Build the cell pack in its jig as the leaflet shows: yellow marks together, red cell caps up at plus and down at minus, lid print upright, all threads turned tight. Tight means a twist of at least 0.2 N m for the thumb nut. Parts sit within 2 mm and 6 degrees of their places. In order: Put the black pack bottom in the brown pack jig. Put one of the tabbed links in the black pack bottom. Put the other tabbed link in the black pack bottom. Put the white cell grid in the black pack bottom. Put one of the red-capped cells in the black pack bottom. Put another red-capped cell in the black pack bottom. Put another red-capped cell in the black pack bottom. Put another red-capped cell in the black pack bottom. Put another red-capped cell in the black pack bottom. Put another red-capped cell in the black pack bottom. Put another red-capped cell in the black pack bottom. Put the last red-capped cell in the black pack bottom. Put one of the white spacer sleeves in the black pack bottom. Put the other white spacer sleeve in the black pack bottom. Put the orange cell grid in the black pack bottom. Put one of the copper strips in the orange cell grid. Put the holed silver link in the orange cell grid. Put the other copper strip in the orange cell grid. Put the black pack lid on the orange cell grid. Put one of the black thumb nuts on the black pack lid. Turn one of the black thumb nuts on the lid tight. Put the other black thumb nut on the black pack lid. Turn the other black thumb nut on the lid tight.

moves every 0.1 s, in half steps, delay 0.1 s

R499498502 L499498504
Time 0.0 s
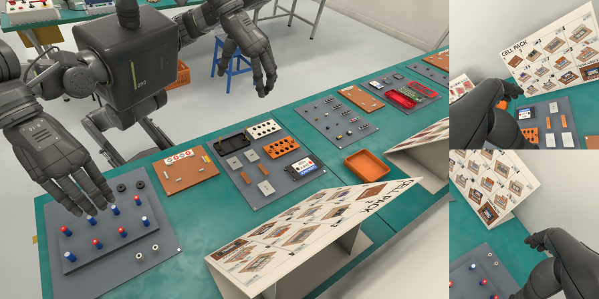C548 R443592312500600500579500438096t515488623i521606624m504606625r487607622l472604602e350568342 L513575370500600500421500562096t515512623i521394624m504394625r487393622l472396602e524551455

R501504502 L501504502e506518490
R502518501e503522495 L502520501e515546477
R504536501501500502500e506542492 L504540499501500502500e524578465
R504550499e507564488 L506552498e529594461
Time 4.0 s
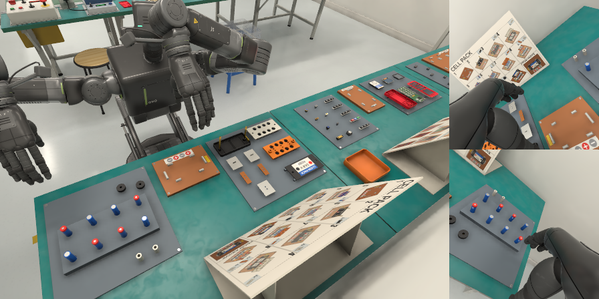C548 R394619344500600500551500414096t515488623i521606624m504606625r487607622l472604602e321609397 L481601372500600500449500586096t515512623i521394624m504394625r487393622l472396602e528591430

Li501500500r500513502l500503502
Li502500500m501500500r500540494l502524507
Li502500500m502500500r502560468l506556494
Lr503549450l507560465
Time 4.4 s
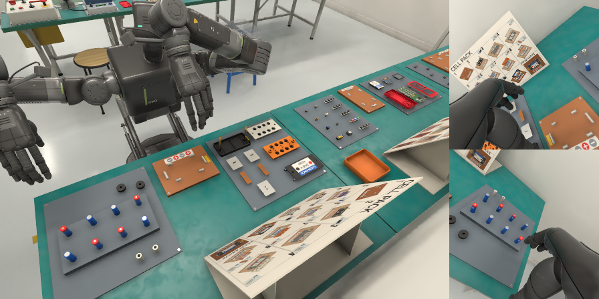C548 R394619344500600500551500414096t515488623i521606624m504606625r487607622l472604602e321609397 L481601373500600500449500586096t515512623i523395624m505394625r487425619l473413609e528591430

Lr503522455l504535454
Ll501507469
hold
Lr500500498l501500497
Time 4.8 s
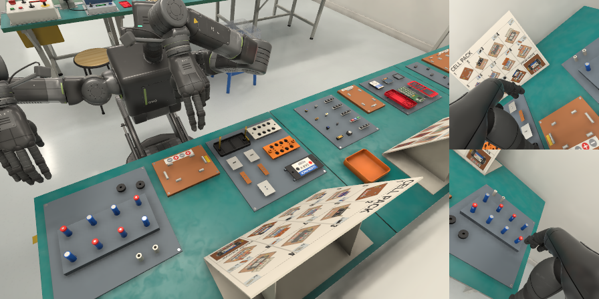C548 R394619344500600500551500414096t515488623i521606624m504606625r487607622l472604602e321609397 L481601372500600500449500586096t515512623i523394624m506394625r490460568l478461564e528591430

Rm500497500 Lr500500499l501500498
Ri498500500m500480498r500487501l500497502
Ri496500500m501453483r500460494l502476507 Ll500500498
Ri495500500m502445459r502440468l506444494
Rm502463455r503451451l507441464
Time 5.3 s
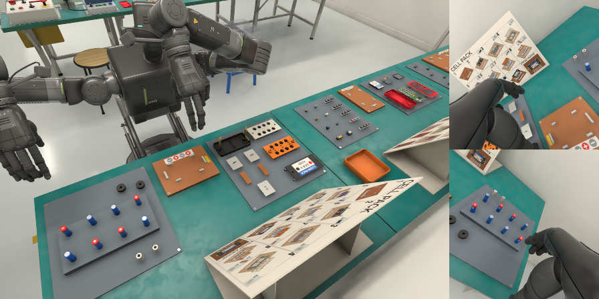C548 R394619344500600500551500414084t515488623i518605624m505568615r487575619l473587609e321609397 L481601372500600500449500586096t515512623i523394624m506394625r490460567l479461561e528591430

Ri498500500m501487469r502478455l504465454
Rr501496477l501493469
Rl500501487
Rr500500498
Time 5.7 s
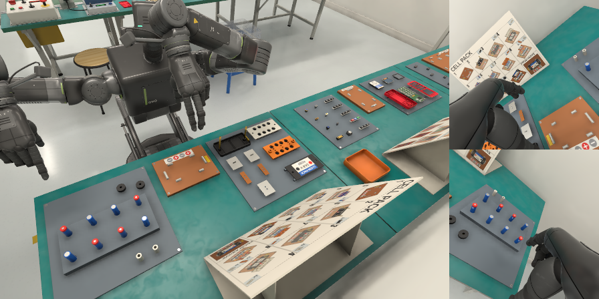C548 R394619344500600500551500414072t515488623i515605624m506544575r490540568l478539564e321609397 L481601372500600500449500586096t515512623i523394624m506394625r490460567l479461560e528591430

hold
R498498501r500501499
R496500499499502498500
R493502498501504496500e496512501
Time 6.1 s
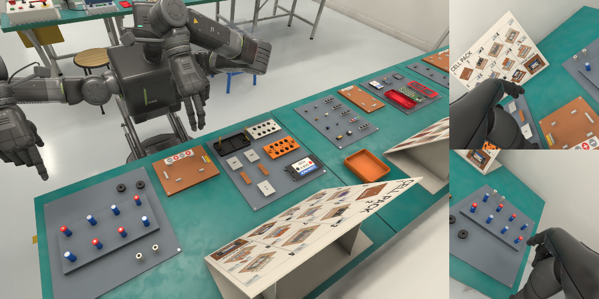C548 R393619344500600500550500414072t515488623i515606624m506544575r490540566l478539560e321610396 L481601373500600500449500586096t515512623i523394624m506394625r490460567l479461560e528591430

R490504494503504495500e496514501
R488504493503504495500e496514501
R487508491502504493500e495526497
R489510489502504491500e495528497
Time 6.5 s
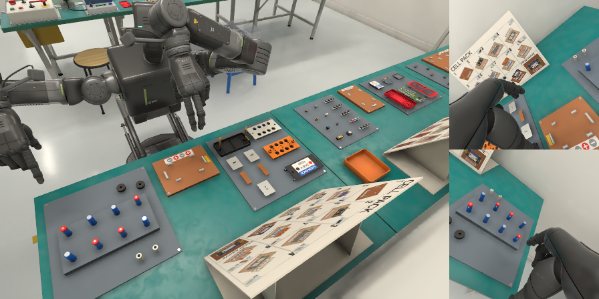C548 R391620342504600502548499412072t515488623i515606624m506544575r490541566l478539560e320613397 L481601372500600500449500586096t515512623i523394624m506394625r490460567l479461560e528591430

R490512486504504491500e498530492
R492514486504504493500
R496516485504504493500e504530484
R502516483504502493500e504536482
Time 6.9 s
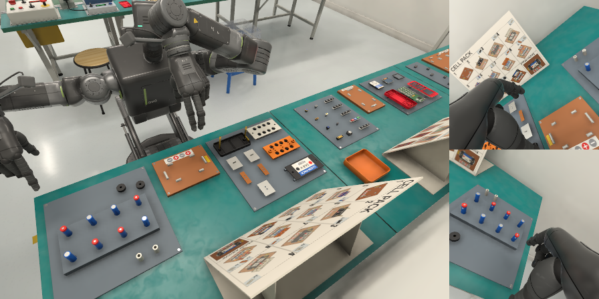C548 R390624339511599505545499411072t515488623i515606624m506544575r490541566l478539560e320620395 L481601372500600500449500586096t515512623i523394624m506394625r490460567l479461560e528591430

R506516482504502493500e508532477
R512514482504500493500e511528472
R518512481505498495500e515526471
R524510481503496497500e518524468
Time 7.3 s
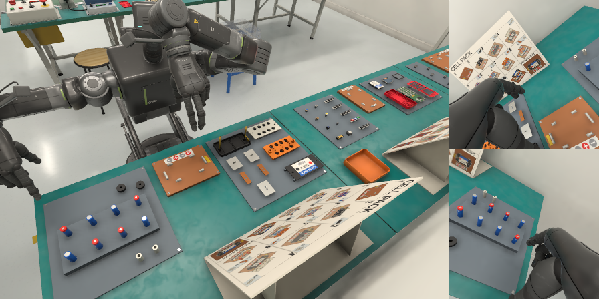C548 R392627335516598508545500411072t515488623i515606624m506544575r490541566l478539560e322625390 L481601372500600500449500586096t515512623i523394624m506394625r490460567l479461560e528590430

R528510482501496498500e521520463
R533504483500496500500
R535500484499496502500e530516457
R535496484499496504500e520484474 Le495502497
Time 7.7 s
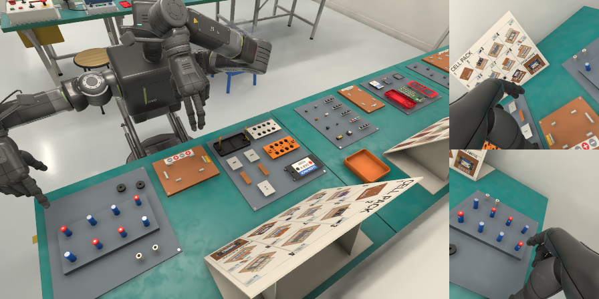C548 R398629331516598509548501412072t515488623i515606624m506544575r490541566l479539560e328630382 L481601372500600500449500586096t515512623i523394624m506394625r490460567l479461560e528590430

R532490487497496505500e514472482
R532486489495496505500e517476479
R530490490494496508500e522482475
R528486488494498510500e521478478 Le498500501
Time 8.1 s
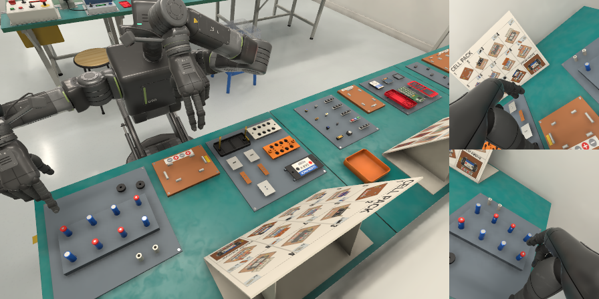C548 R403628328512599508550501413072t515488623i515606624m506544575r490541566l478539560e330626379 L481601373500600500449500586096t515512623i523394624m506394625r490460567l479461560e528590430

R525484491494498510500e518474481
R521482494494498508500e518478483
R515480496494500508500e514476490 Le498498501
R512482497494500508500e513478494
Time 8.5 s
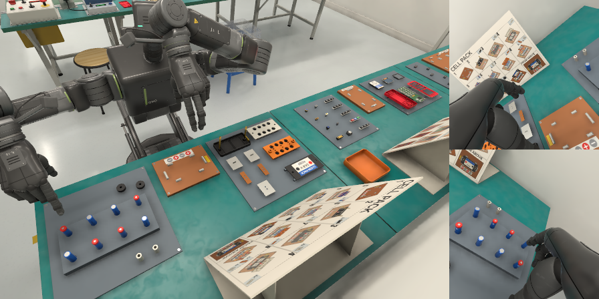C548 R408625326506600504551501414072t515488623i515606624m506544575r490541566l479539560e335621375 L481601372500600500449500586096t515512623i523394624m506394625r490460567l479461560e528590430

R510484497494500508500e511478495
R508488498495500505500e509484496
R506490498497502505500e507488496
R502492499e505494497
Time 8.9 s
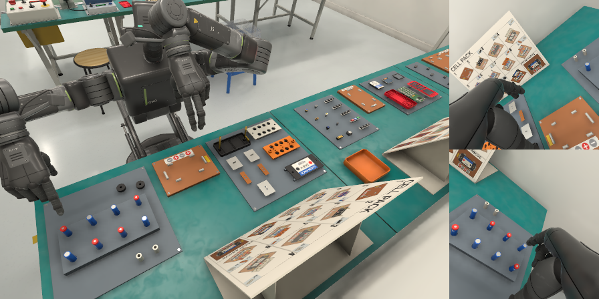C548 R409622324501600501551500414072t515488623i515606624m506544575r490541566l478539560e337617374 L481601372500600500449500586096t515512623i523394624m506394625r490460567l479461560e528590430

R502494501498500501500e502496499
hold
hold
hold
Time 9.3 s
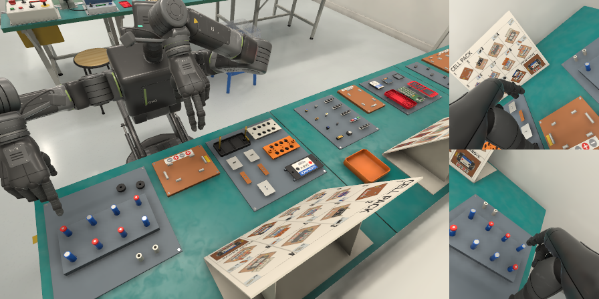C548 R409622324500600500551500414072t515488623i515606624m506544575r490541566l479539560e337616373 L481601372500600500449500586096t515512623i523394624m506394625r490460567l479461560e528590430

hold
R501496504
R502494506
hold
R501494504
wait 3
